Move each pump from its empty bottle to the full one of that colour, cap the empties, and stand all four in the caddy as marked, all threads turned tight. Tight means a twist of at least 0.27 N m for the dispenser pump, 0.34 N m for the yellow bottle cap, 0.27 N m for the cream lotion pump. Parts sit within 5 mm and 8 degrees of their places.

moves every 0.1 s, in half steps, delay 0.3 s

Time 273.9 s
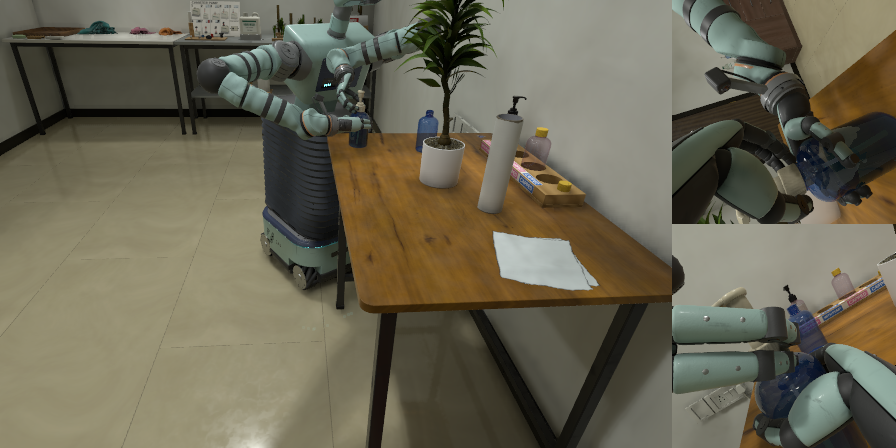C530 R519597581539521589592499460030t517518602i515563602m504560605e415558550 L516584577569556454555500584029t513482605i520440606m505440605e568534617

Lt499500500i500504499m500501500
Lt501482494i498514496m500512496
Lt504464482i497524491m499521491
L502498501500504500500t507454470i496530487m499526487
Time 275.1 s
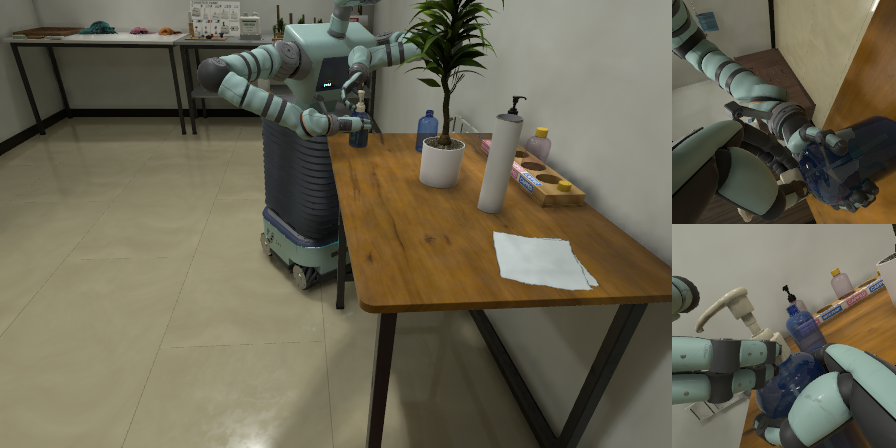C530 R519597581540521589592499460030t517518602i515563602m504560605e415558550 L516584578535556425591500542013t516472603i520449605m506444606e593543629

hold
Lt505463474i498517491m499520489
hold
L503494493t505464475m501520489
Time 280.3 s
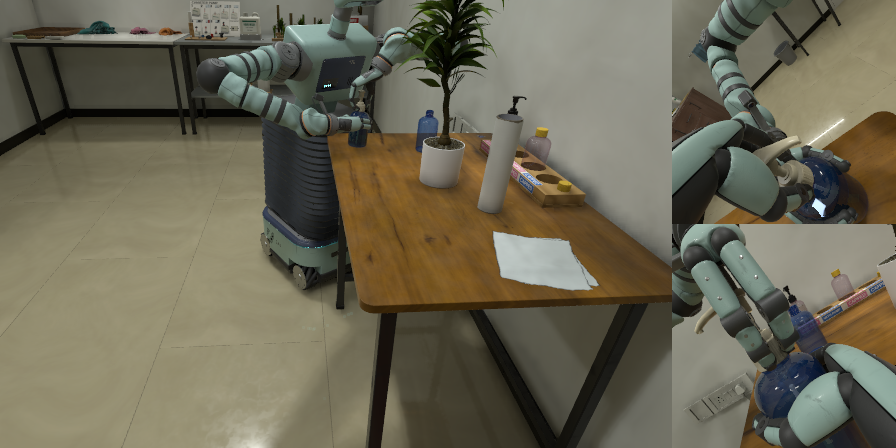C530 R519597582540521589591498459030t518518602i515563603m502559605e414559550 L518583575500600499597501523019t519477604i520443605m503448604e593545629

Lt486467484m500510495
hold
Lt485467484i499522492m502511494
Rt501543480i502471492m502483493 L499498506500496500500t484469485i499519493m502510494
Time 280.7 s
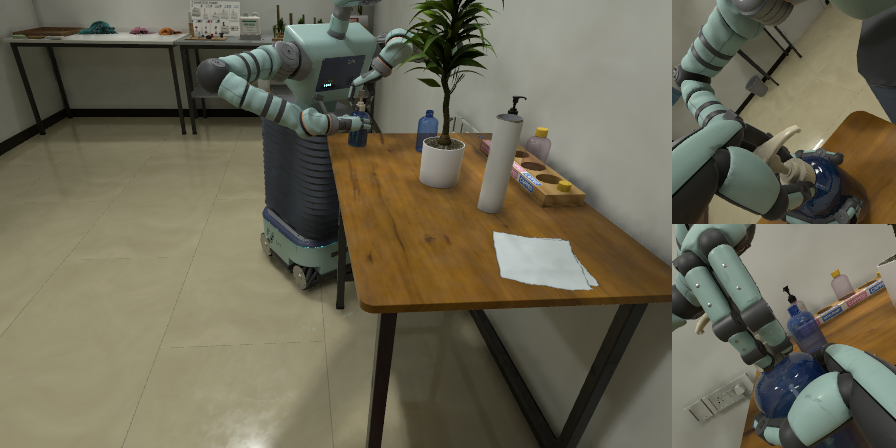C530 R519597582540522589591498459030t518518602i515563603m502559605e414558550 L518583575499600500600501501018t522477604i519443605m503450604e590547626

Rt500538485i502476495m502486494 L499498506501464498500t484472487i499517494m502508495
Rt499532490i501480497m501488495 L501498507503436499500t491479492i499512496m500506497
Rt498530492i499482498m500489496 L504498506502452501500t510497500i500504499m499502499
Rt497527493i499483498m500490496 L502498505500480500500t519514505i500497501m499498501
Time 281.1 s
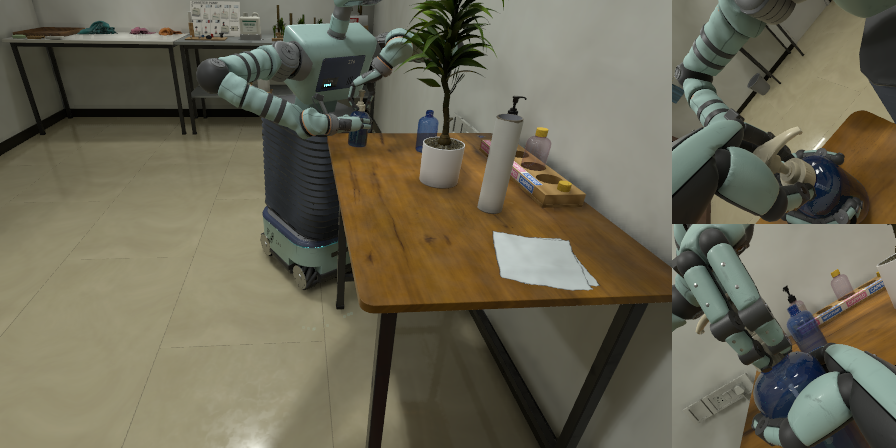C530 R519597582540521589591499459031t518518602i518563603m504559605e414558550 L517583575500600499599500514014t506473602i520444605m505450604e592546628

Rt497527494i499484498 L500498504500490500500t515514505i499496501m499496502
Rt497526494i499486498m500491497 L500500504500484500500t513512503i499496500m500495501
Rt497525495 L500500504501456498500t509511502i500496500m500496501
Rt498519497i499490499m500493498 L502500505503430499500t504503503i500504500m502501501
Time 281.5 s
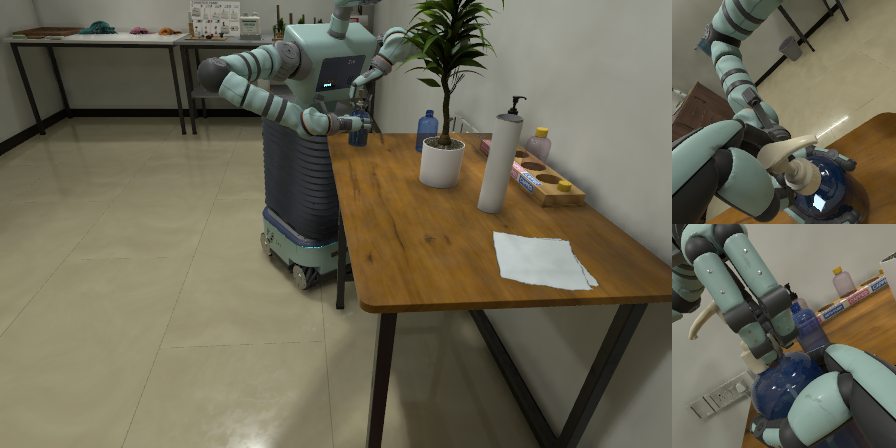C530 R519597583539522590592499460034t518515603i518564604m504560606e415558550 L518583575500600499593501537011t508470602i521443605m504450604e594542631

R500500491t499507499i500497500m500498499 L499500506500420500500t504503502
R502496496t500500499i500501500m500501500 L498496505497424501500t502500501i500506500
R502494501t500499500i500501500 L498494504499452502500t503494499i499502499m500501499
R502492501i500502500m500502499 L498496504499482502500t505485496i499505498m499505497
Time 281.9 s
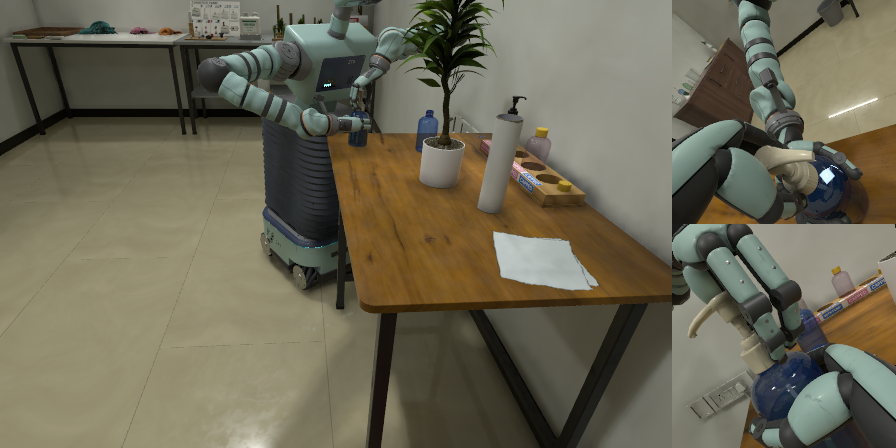C530 R519597581539521590592500460035t518514603i518564604m504560606e415558550 L518584575501600500567499574020t510478605i521443606m505448605e593529634

R502492501t501500500i500502500m500502499 Lt506477493i498508497m499508496
Rt500497500i500506500m500507499 Lt506478493i498511497
Rt498490501i500511501m499516499 Lt505480493i498513496m500507497
Rt496483501i500516501m499518500 Li498515496
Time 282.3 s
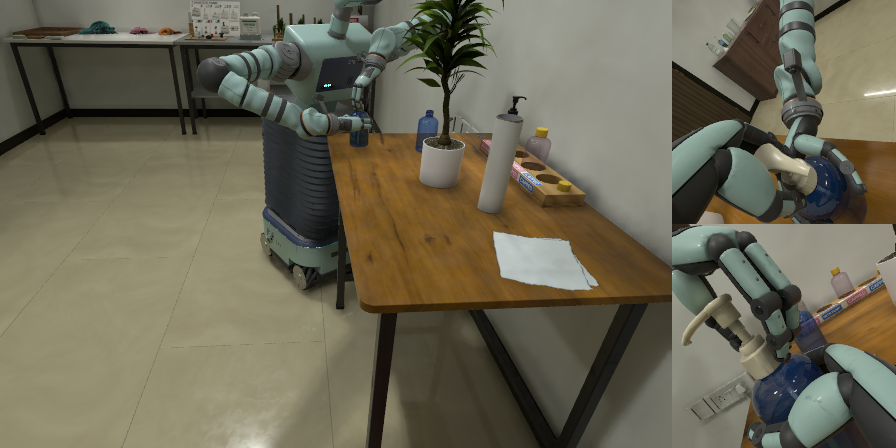C530 R519596581539521590592500460041t517510603i518566604m504563605e415558550 L518583575500600500550500587016t510475604i521443605m505451604e591524635

Rt496480499i499515500m499517500 L500492504t503489497i498512497m500502500
R498498499t497488499i499508500m500509500 L501486503m500501500
R490498483t498495498 L499474502t503487496i498513496
R480498461t500502500m500501500 L499464502t503485495i498514496m500502499
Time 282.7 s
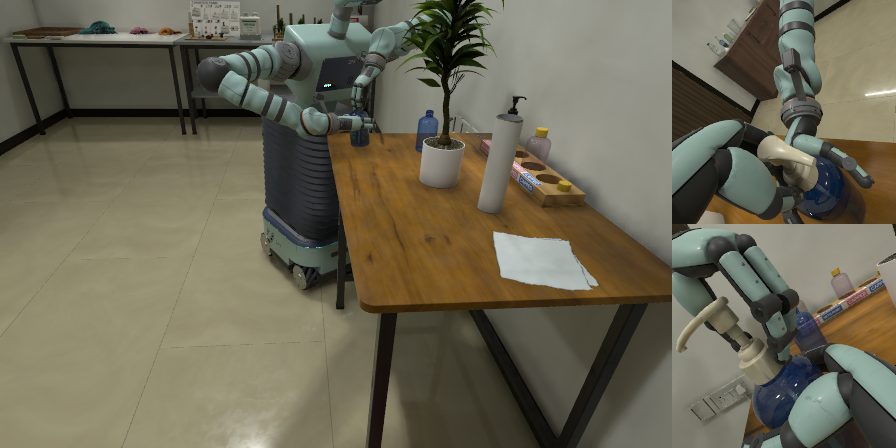C530 R519596581539521590592500460076t514493604i518583605m504582605e415557550 L518583576500600500550500587013t511473604i521442606m505453603e591523635

R473498442t500504501 L500464504t503486496i498513497m500501500
R474498431t501505502 L500472504t503484495i497513496m500502499e496488505
R494498430500502500500 L501484503t504483494i497515496m500503499e497492503
R522498431500504500500 Lt504482493i498516495m500503498
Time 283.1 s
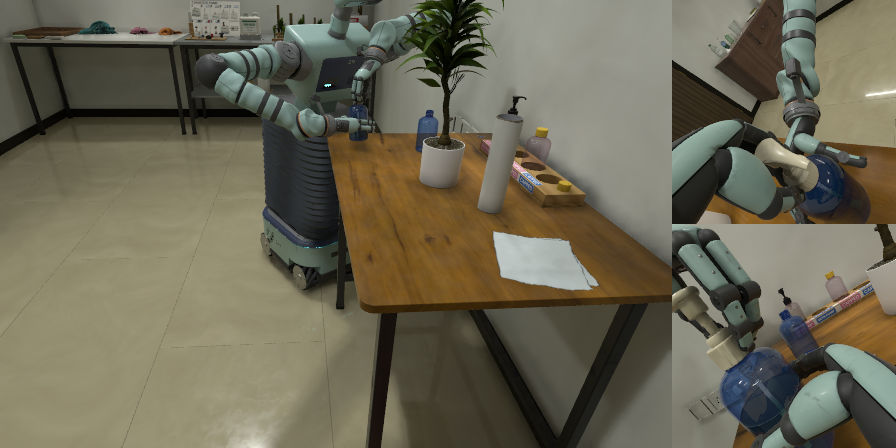C530 R515596572539521590592500460080t512490603i518586605m504585605e413554551 L517577576500600500550500587013t511473604i521442606m505453604e590520636

R554498443500506500500 Lt504481493i498517495m500505498
R578496458500510500500
R591496473499512502500
R595496483499512502500 Lt504480493i497518494m500502500
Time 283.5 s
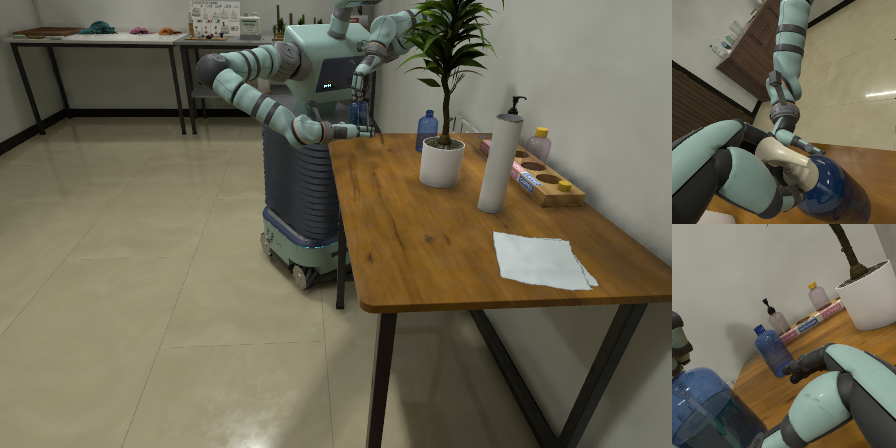C530 R519596557541520589591500458079t513494604i518586605m504586605e418557548 L517575576500600500550500587011t510472604i521442606m505454603e590518637

R589496496498510499500
R584496507498510499500 Lt504482493m500501500
R577496514500510500500 Lt505486495i496514496m499500500
R567496521500508500500 Lt505490497i496512497m500498501
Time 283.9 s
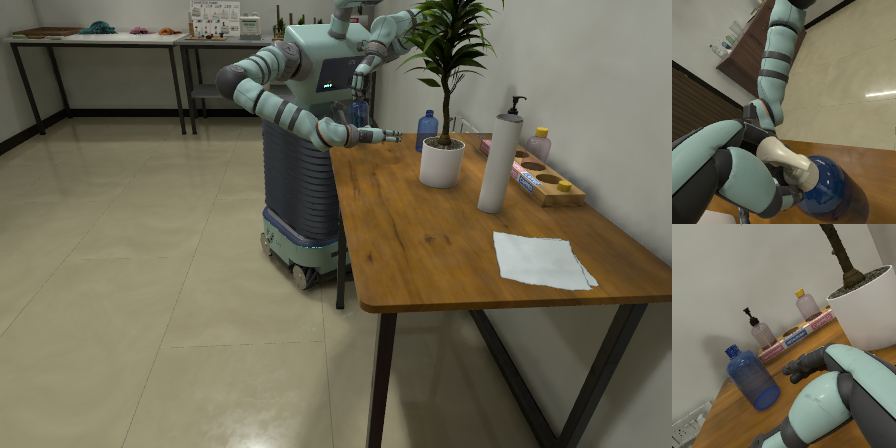C530 R539596552547521586588500452079t513493604i518586605m504586605e432562543 L518575576500600500550500587009t510471604i522443606m505456603e590518637

R558496522498508499500 Lt505492498i497511497m500497501
R550496520498508499500 Lt504493498i498511497
R541496516500506500500 Lt503493498m500497501
R532496512500504500500 Lt502492498
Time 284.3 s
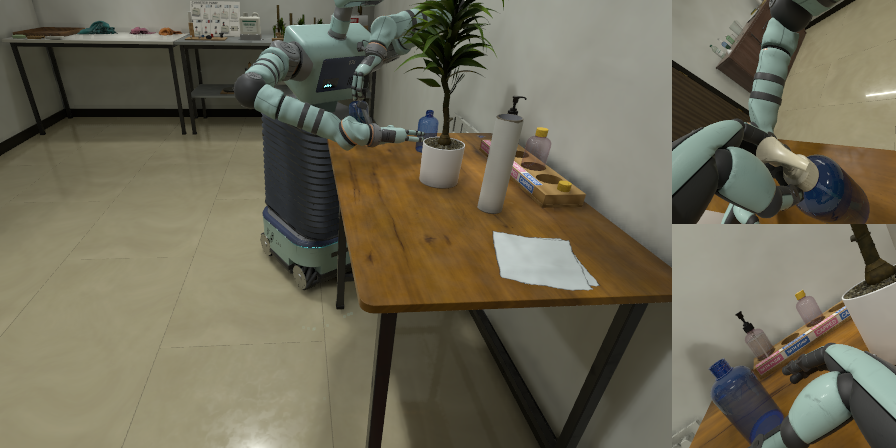C530 R555596555552521583585500447080t513493604i518586605m504586605e443566541 L518575576500600500550500587011t511472604i521442606m505455604e590518637

R518496508 Lt502488496i498514496m500501500
Lt503483494i497516495m500507496
Lt504481493
Lm500505497
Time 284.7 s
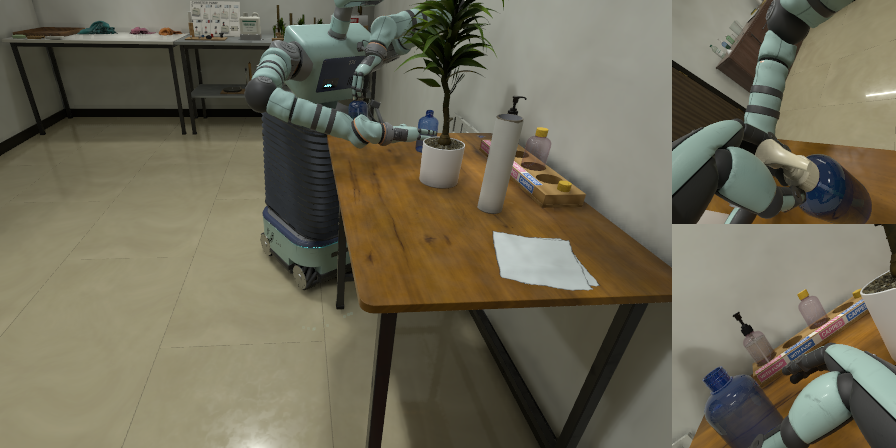C530 R562596557554521582583500445080t513493604i518586605m504586605e448568541 L518575576500600500550500587013t511474604i521443606m505452605e590518637

Li498516495m500503499
Lt505480493i498517495
Li497517494
Lt505482493i497515495m500501500
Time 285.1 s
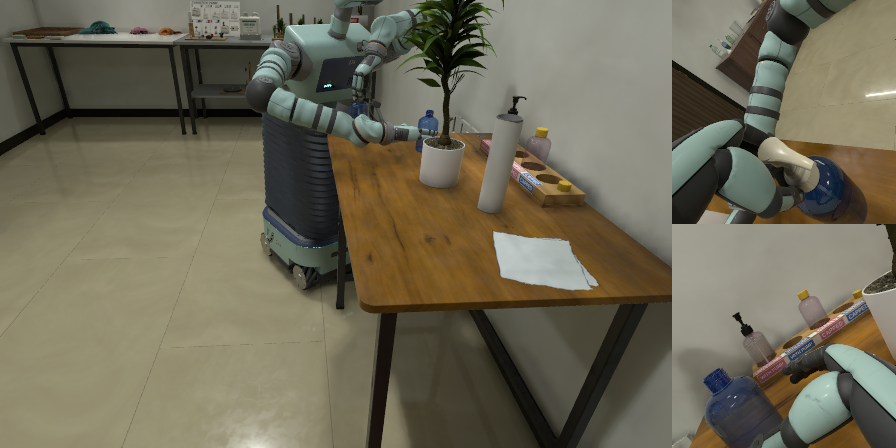C530 R562596557554521581583500445080t513493604i518586605m504586605e448568541 L517575576500600500550500587010t510472604i520443606m505457602e590518637

Lt504487495i498513496m500498501
Lt504492497i499511497m500496502
Lt504493498i498510497m500495502 B500500496
Lm500497502 B499501487
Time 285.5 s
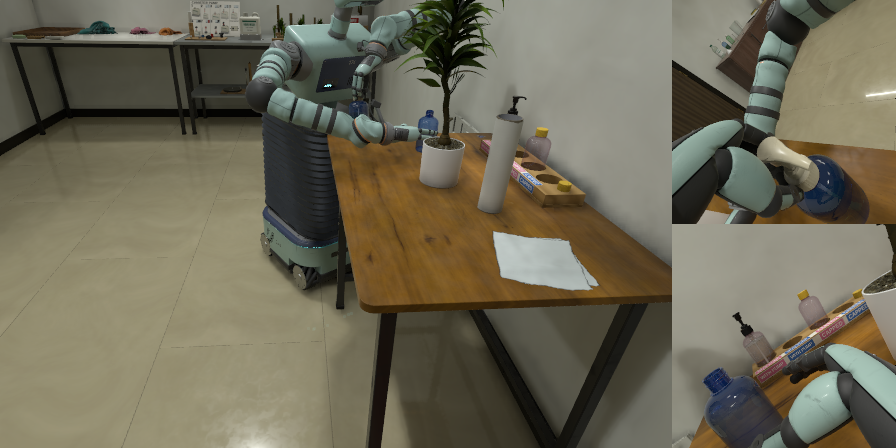C530 R562596557554521581583500445080t513493604i518586605m504586605e448568541 L518575576500600500550500587009t510471604i521442606m505457603e590518637

Lt503489497i497514496m500500501 B497502476
R498496504 Lt503484495i498515496m499505497 B496503466
Lt503482494m499506496 B495505457
Lt504483495m500503498 B494506448
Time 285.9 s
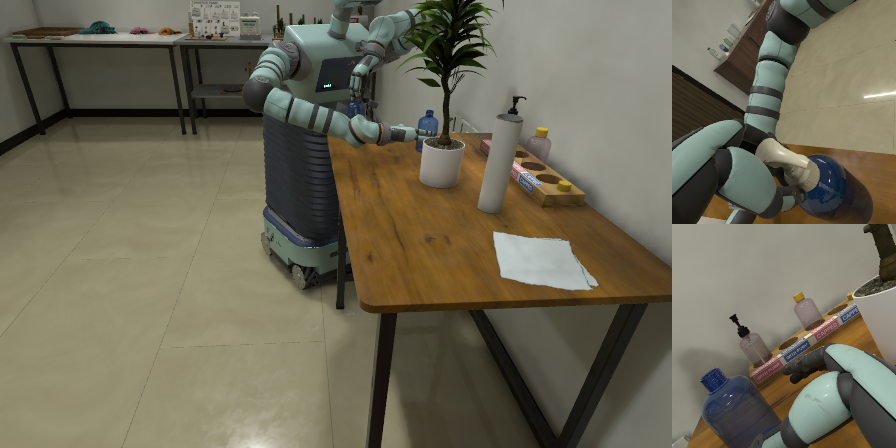C530 R555596553559521578580500440080t513493604i518586605m504586605e443568543 L512575575500600500554500584012t511473604i520443606m505454605e588518633

Lt504487496i498512496 B493506440
Lt505490497i497512497m500499501 B493506434
Lt505493498i498510497m500497502 B493507429
Lt504494499i498509498m500496502 B492507425
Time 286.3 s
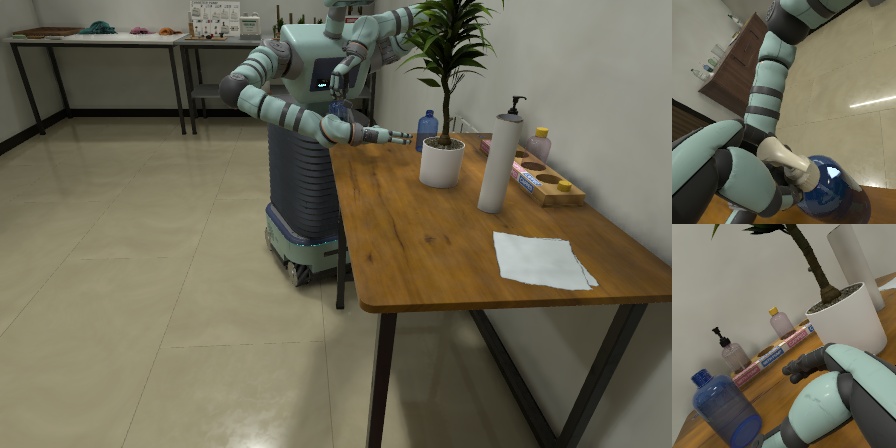C530 R536596546569521569571500429080t513493604i518586605m504586605e422568554 L497575574500600500566500575009t510471604i521443606m505458602e579518620

L501496503t503494499 B491507423
B491508423
Lt502494498i499507498 B492508425
Lt502495498 B492507427
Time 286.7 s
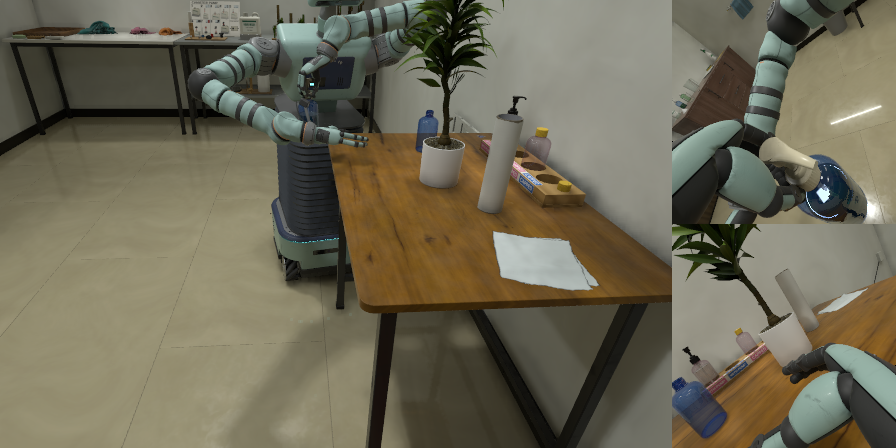C530 R504596541583521551553500415080t513493604i518586605m504586605e395568574 L472575576500600500581500558013t512474605i521443606m505454604e563518602

Lt502495499i499506499m500499501 B493507431
Lt502492498i499508498m501500500 B493506437
Lt502486496i498511497m500503498 B494505444
Lt502482494i498513496m500505497 B495505452
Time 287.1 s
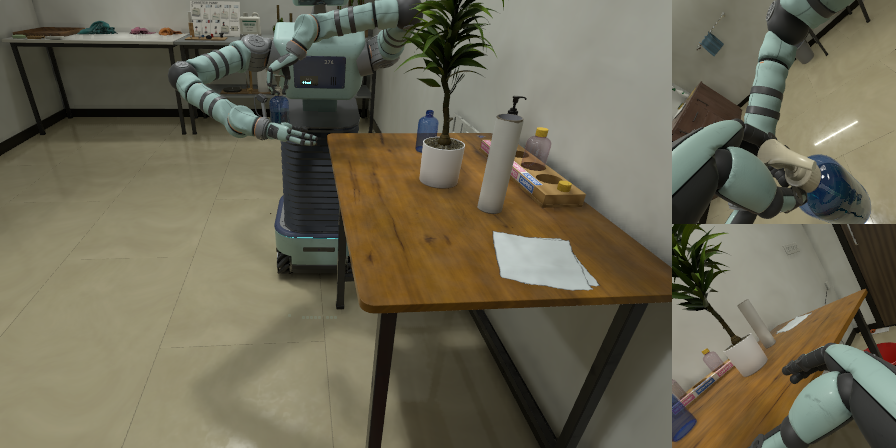C530 R472596543593521531532500405080t513493604i518586605m504586605e373568600 L449575585500600500592500538014t512475605i521443606m505454604e544518589

Lt503484495 B496504462
Lt503487496m500502500 B497503472
Lt504489497i498511497m500500501 B498502482
Lt504491498i498510498m500498501 B499501492
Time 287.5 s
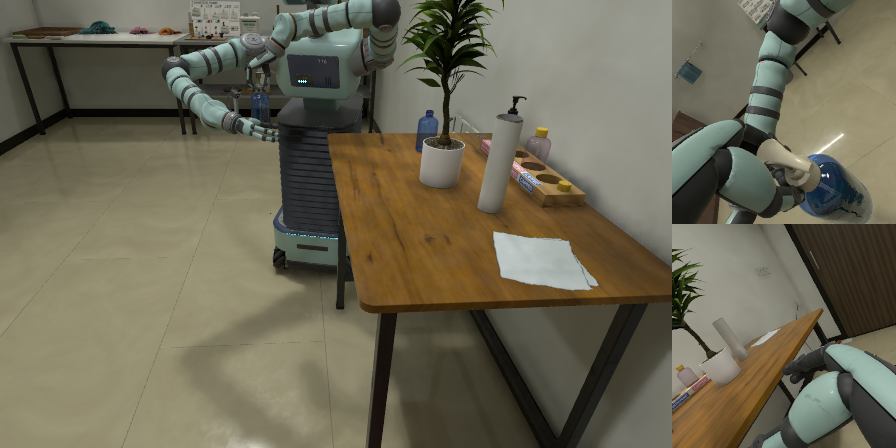C530 R452596548596521517517500402080t513493604i518586605m504586605e362568619 L435575593500600500597500524009t510472604i521443606m505457602e529518583

Lt504493498i498508498m500497501
Lt503495499i498508498m500497501
Lt503496499i499507498m500497501
Lt502496499
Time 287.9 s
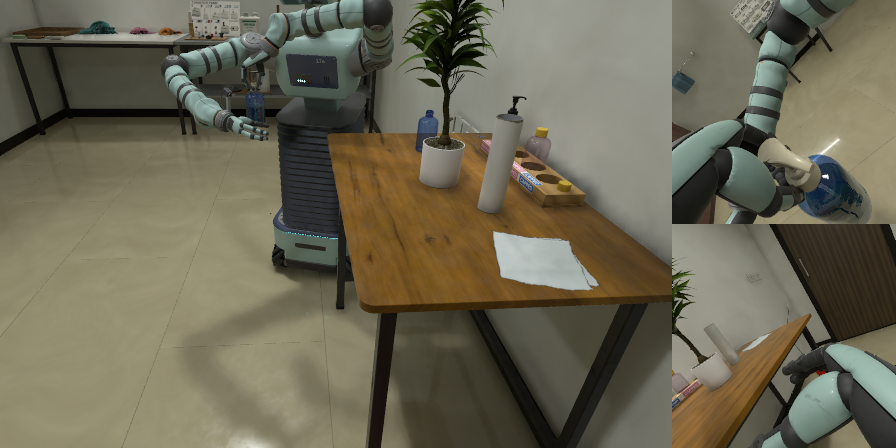C530 R448596550597521514514500401080t513493604i518586605m504586605e361568624 L432575595500600500598500521010t511473604i521443606m505456603e526518582

Lt502496499i499506499
Lt502494498i499506498
Lt502491498i498508498m500501500
Lt502489497i498509497m500502499
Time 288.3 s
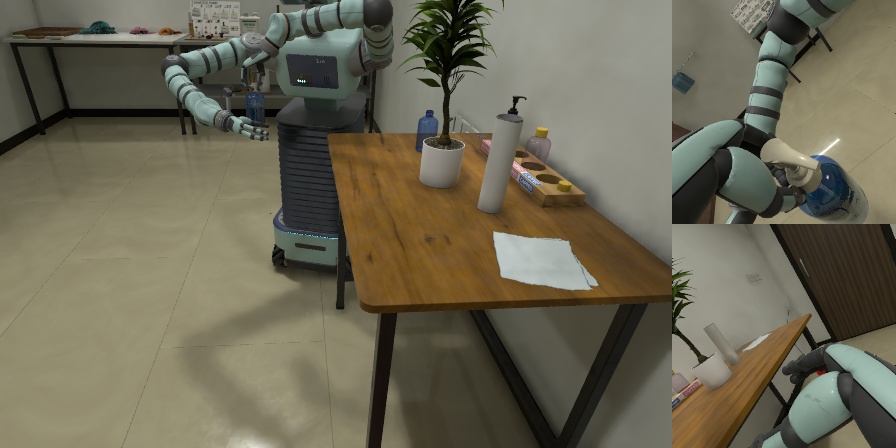C530 R448596550597521514514500401080t513493604i518586605m504586605e361568624 L432575595500600500598500521014t512475605i521444606m505454604e526518582

Lt502485495i498511497m500504498
Lt502483494i498513496m500505498
Lt503484495
Lm500501499
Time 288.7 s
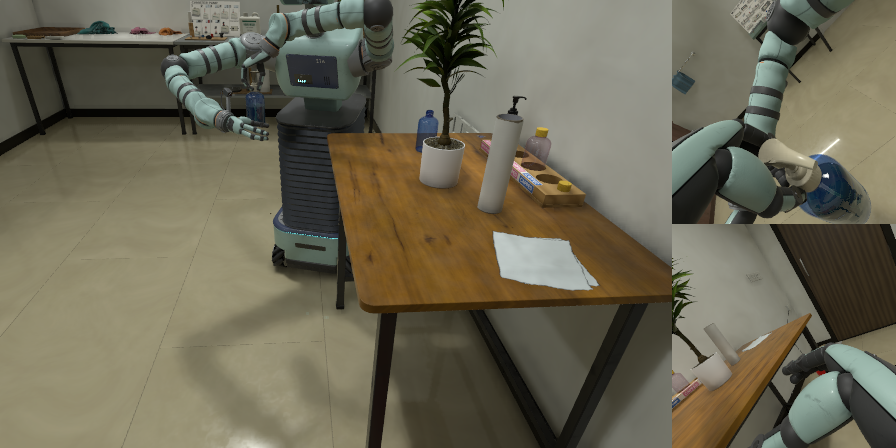C530 R448596550597521514514500401080t513493604i518586605m504586605e361568624 L432575595500600500598500521011t511473604i520444606m505456603e526518582

Lt504488496i499511497
Lt504490497i499510497m500498501
Lt504492498i499509498m500498502
Lt504493499m500497502
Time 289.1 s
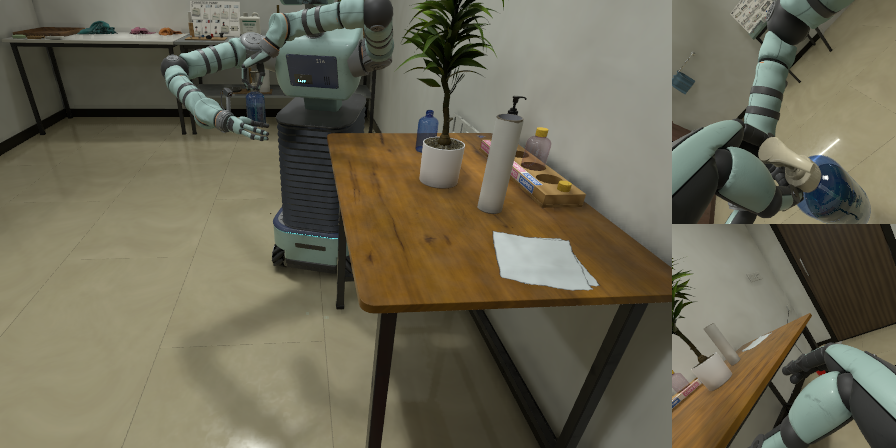C530 R448596550597521514514500401080t513493604i518586605m504586605e361568624 L432575595500600500598500521008t510471604i520444606m505458602e526518582

Lt503494499i498508498
Lt503495499m500498501
Lt502496499i499507499m500498501
Lt502496499i499506499
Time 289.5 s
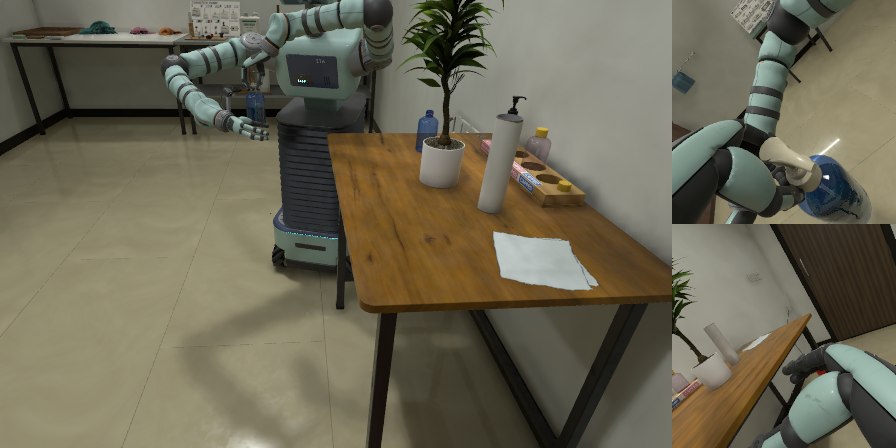C530 R448596550597521514514500401080t513493604i518586605m504586605e361568624 L432575595500600500598500521011t511473605i521443606m505456604e526518582

Lt502497499m500498500
Li499505498
Lm500499500
hold
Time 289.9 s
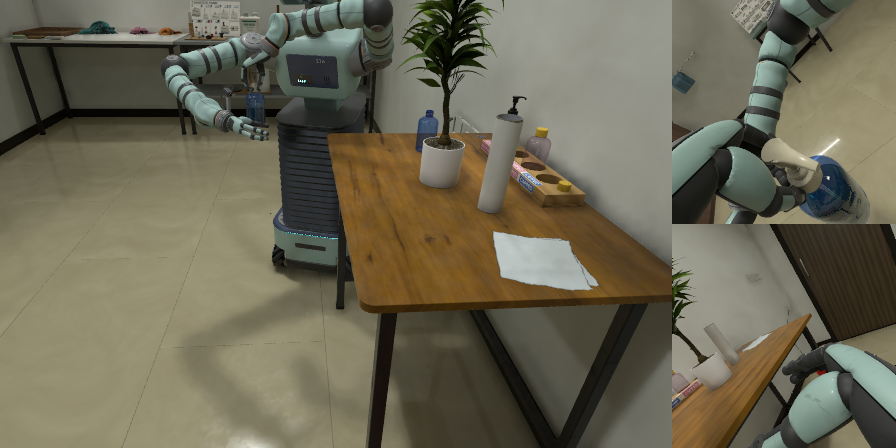C530 R448596550597521514514500401080t513493604i518586605m504586605e361568624 L432575595500600500598500521013t511474605i521444606m505454605e526518582

Lt501492498i499507499m500502500
Lt501486496i499509498m500504499
Lt502479493i498513496m500507497
Lt503483494i498511496m500505497
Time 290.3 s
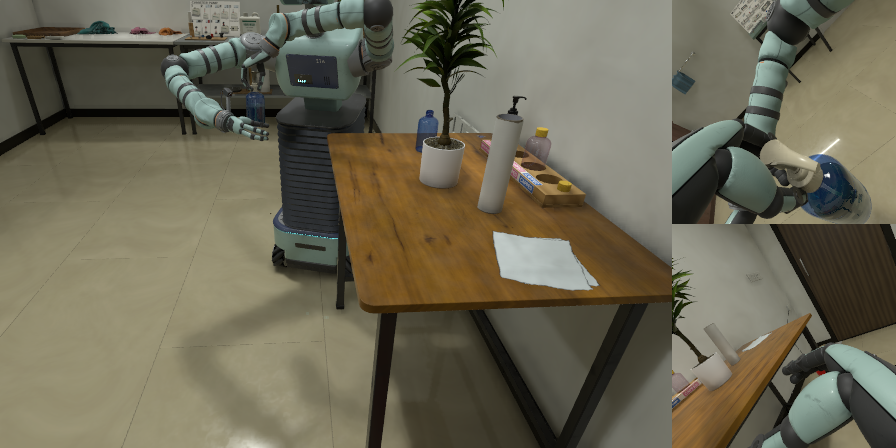C530 R448596550597521514514500401080t513493604i518586605m504586605e361568624 L432575595500600500598500521014t512475605i521444606m505453605e526518582

Lt504489497i498510497m500501499
Lt501508503i501497502m500492503
Lm500493502
hold
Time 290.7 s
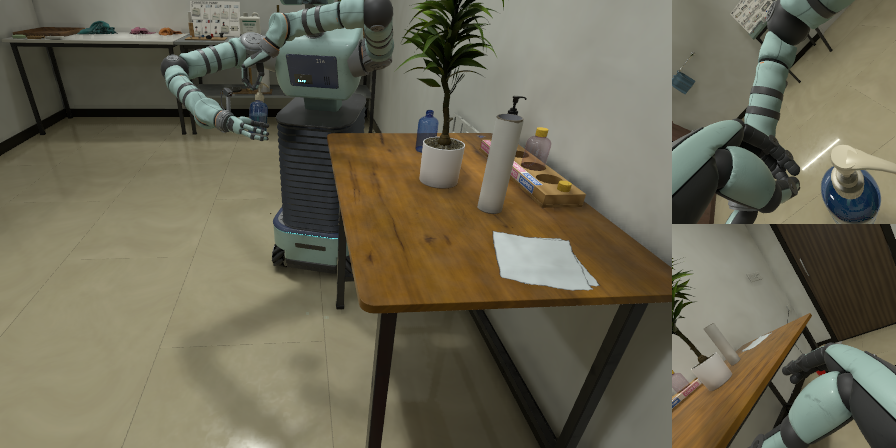C530 R448596550597521514514500401080t513493604i518586605m504586605e361568624 L432575595500600500598500521000t513463601i519454603m506456603e526518582

Li500499500
hold
Lt500501500
hold
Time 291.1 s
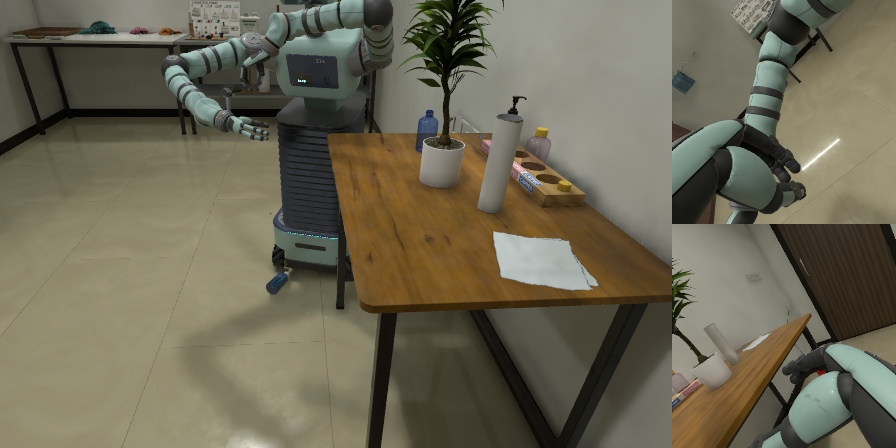C530 R448596550597521514514500401080t513493604i518586605m504586605e361568624 L432575595500600500598500521009t513471605i520450605m506450605e526518582

hold
hold
hold
hold
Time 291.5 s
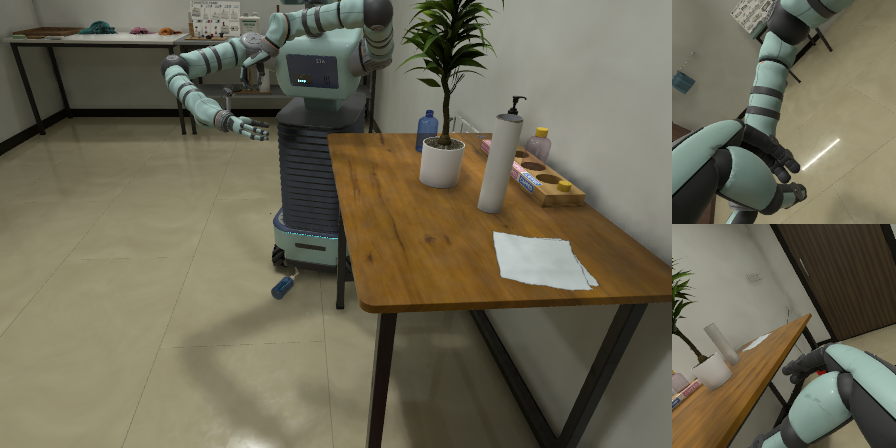C530 R448596550597521514514500401080t513493604i518586605m504586605e361568624 L432575595500600500598500521010t513472605i520450605m506450605e526518582

hold
hold
L526498490500492500500
L554496478500484500500
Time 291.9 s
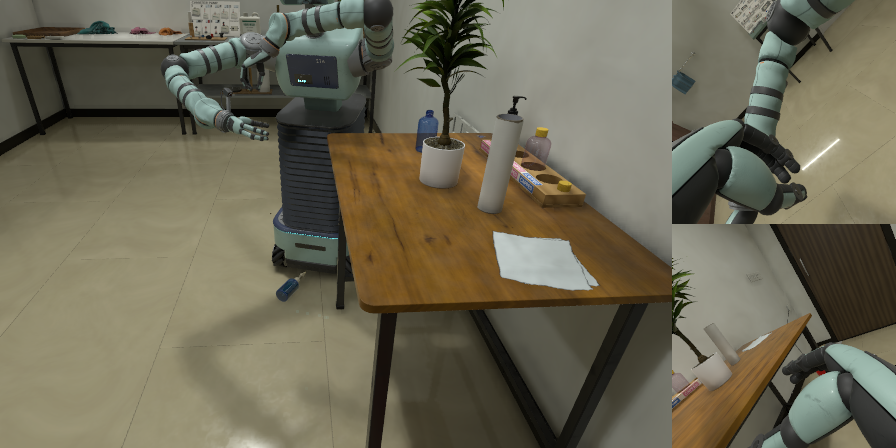C530 R448596550597521514514500401080t513493604i518586605m504586605e361568624 L432575595500600500598500521010t513472605i520450605m506450605e526518582

L573494469500478500500
L584494463500472500500
L592494460500468500500
L598494456499468497500
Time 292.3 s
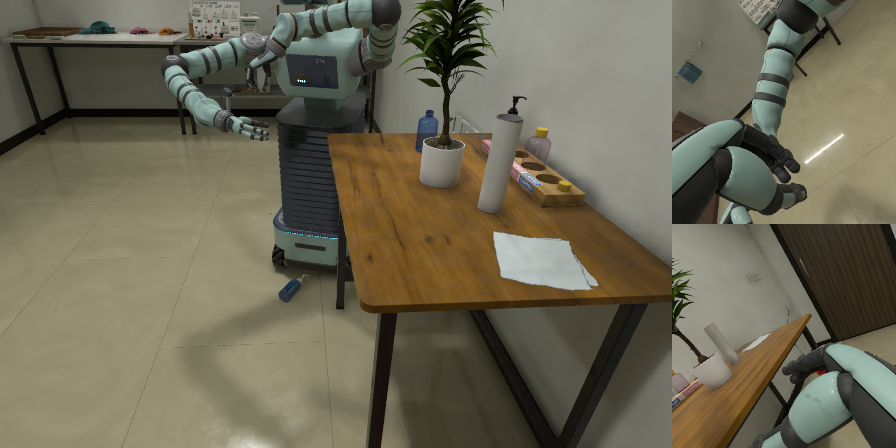C530 R448596550597521514514500401080t513493604i518586605m504586605e361568624 L442575590499600500595501531010t513472605i520450605m506450605e536517583

L601492455501468498500
L601492455501468498500
L601494460499466497500
L602494462499466497500
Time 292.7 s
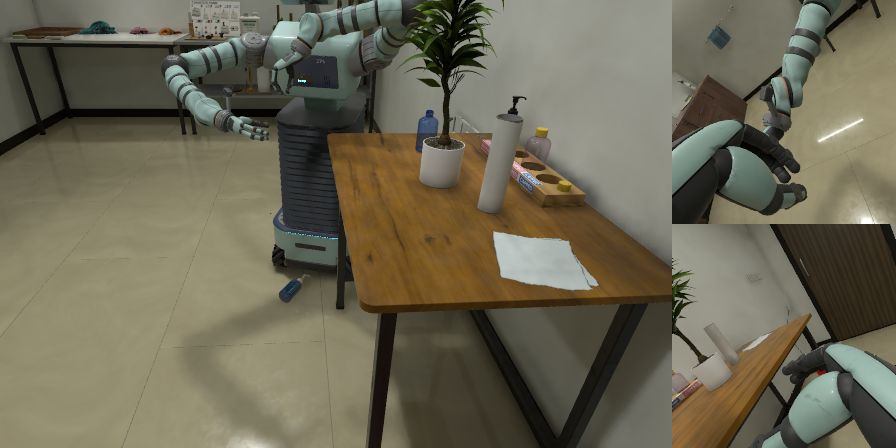C530 R448596550597521514514500401080t513493604i518586605m504586605e361568624 L463574580499600500585501553010t513472605i520450605m506450605e557517587

L603492465501468498500e577514548
L606494468501468498500e572514554
L606494473499466497500
L606492473499466497500
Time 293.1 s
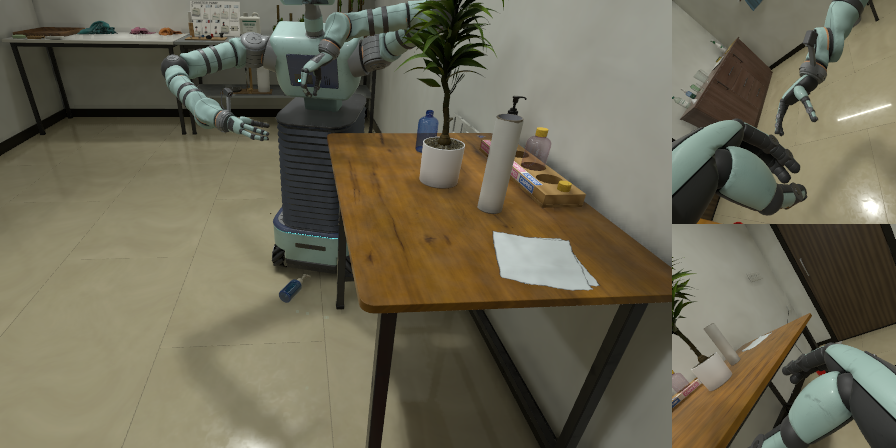C530 R448596550597521514514500401080t513493604i518586605m504586605e361568624 L486573571499600500569501573010t513472605i520450605m506450605e576520597

L606492473501466498500
L606494473501466498500
L605494475501468498500
L605492475499468497500
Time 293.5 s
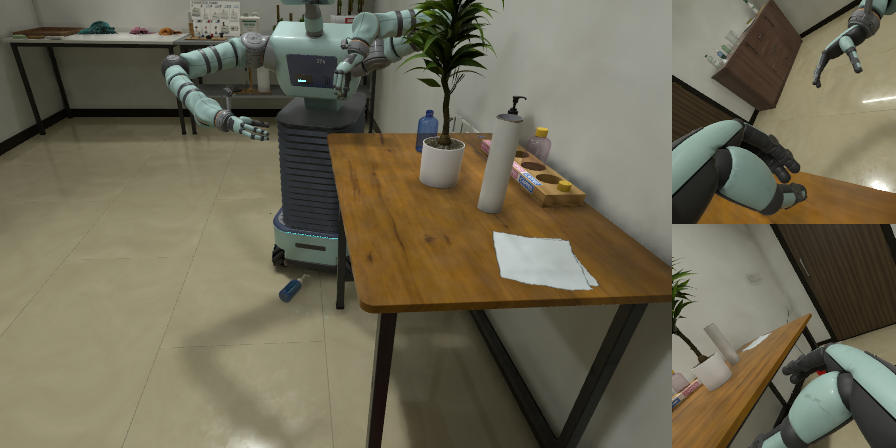C530 R448596550597521514514500401080t513493604i518586605m504586605e361568624 L509572565499600500548501588010t513472605i520450605m506450605e592526611

L605492475499466497500
L608492474501466498500
L606492473501468498500
L605492475499466497500
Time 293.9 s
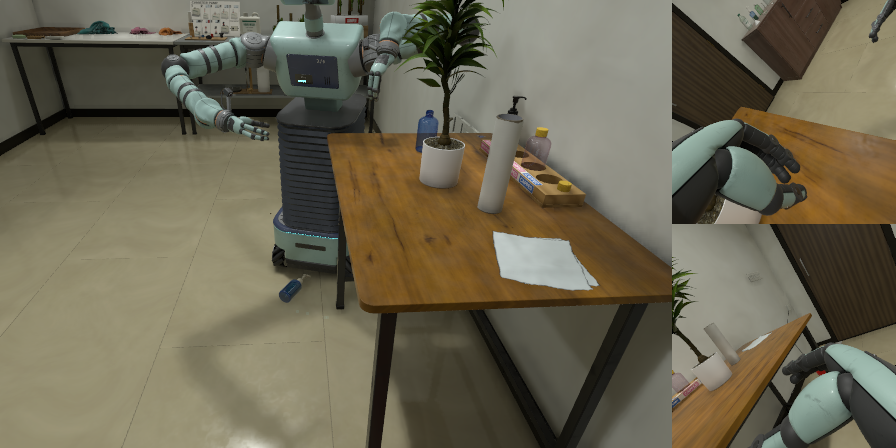C530 R448596550597521514514500401080t513493604i518586605m504586605e361568624 L533572559499600500524501597010t513472605i520450605m506450605e601533624

L605492475499466497500
L605492475501468498500e508516517
L607492476501468498500
L608492478499466497500
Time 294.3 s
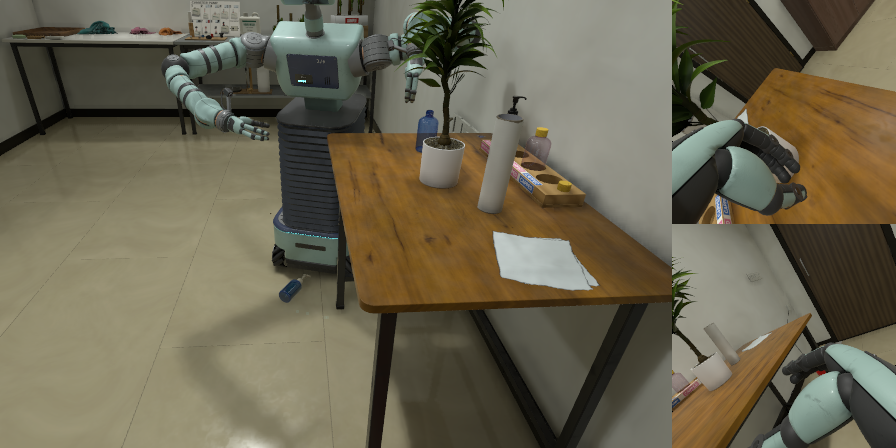C530 R448596550597521514514500401080t513493604i518586605m504586605e361568624 L556571553499600500499500600010t513472605i520450605m506450605e605537634

L607494482499466497500
L607492486499466497500
L609492492499466497500
L608492493499466497500e500504496
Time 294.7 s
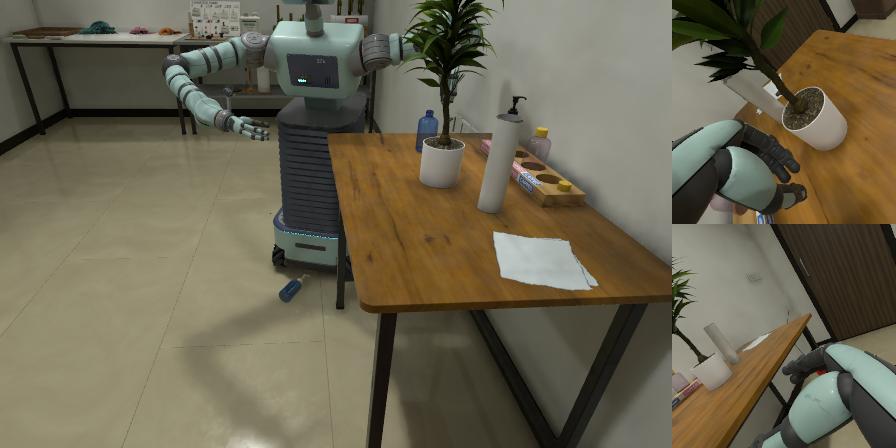C530 R448596550597521514514500401080t513493604i518586605m504586605e361568624 L580570547499600500475499597010t513472605i520450605m506450605e606539638

L605492494499468497500
L601492495499470497500
L591492497499472497500
L582492497499474497500
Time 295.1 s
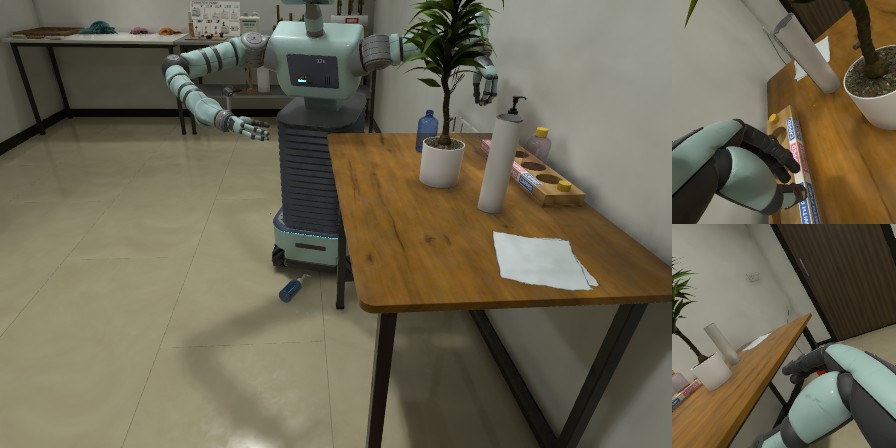C530 R448596550597521514514500401080t513493604i518586605m504586605e361568624 L604569545499600500451499587010t513472605i520450605m506450605e606540639

L569490498499478497500
L560492498501482498500
L549494498501484498500
L536494498499488497500
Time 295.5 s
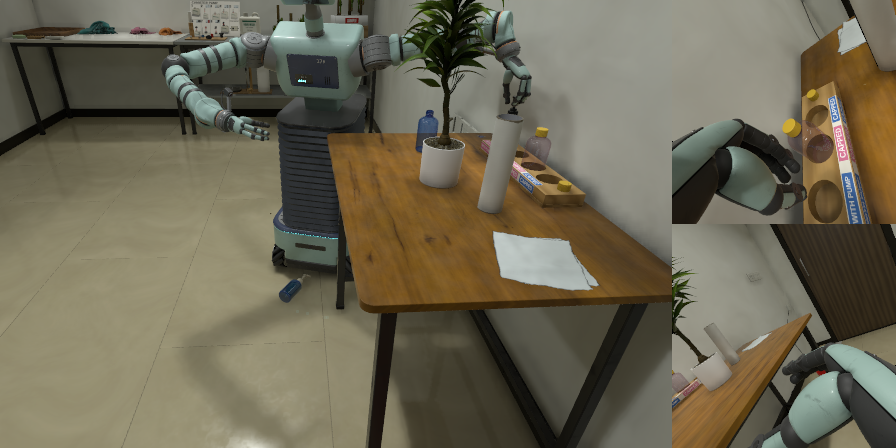C530 R448596550597521514514500401080t513493604i518586605m504586605e361568624 L623569544499600500435500576010t513472605i520450605m506450605e606538636

L519494502
L505494502
L499494502
hold
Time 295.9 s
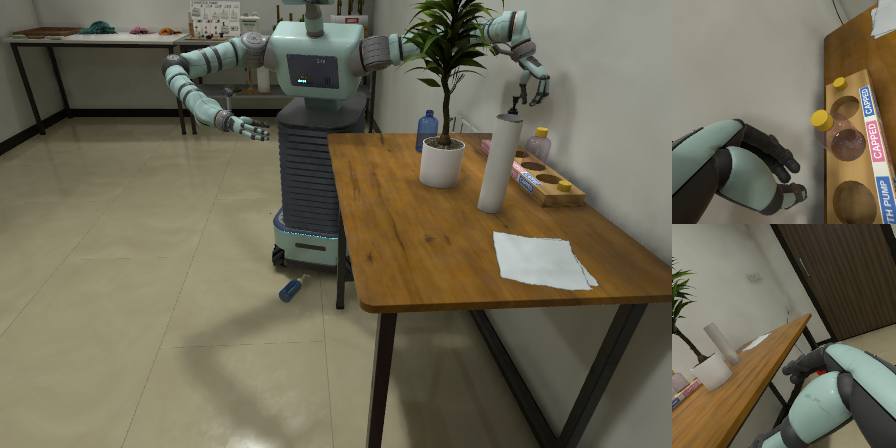C530 R448596550597521514514500401080t513493604i518586605m504586605e361568624 L631569544500600500429500571010t513472605i520450605m506450605e605537634

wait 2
L497494503
L494494504
L496494505
hold
